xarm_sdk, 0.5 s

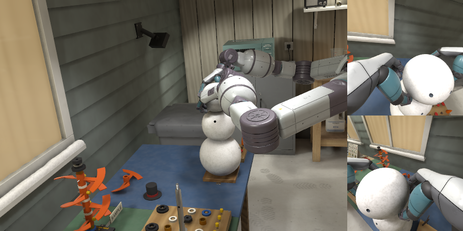R 773 87 379, -35 36 -86, 80 60 -7, 67, tips 17 14 153, 29 102 155, 6 100 154. L 708 193 377, 22 -59 -77, -90 -44 8, 67, tips 17 -14 153, 29 -103 155, 6 -100 154. Base. Camera -210 1608 914, 61 -73 -32, -79 -61 -10
right.set_servo_cartesian([773.5, 87.4, 379.1, -175.5, -30.0, 124.8])
right.set_gripper_position(478)
right.move_thumb(17.2, 13.8, 153.1)
right.move_index(29.4, 102.3, 154.9)
right.move_middle(5.9, 99.9, 154.4)
left.set_servo_cartesian([707.8, 193.3, 377.3, 174.1, -39.0, -60.2])
left.set_gripper_position(481)
left.move_thumb(17.4, -13.6, 152.8)
left.move_index(29.3, -102.6, 154.6)
left.move_middle(6.0, -100.1, 154.4)
base.move(0.0, 0.0, 0.0)

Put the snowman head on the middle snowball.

right.set_servo_cartesian([771.6, 88.6, 373.7, -175.5, -30.2, 124.8])
right.set_gripper_position(464)
right.move_thumb(21.8, 15.6, 153.2)
right.move_index(30.2, 100.7, 154.9)
right.move_middle(5.9, 100.1, 154.4)
left.set_servo_cartesian([707.8, 191.3, 372.2, 174.1, -39.1, -60.2])
left.set_gripper_position(468)
left.move_thumb(21.6, -15.4, 152.9)
left.move_index(29.9, -101.0, 154.6)
left.move_middle(6.0, -99.9, 154.4)
base.move(-0.2, 0.0, 0.0)
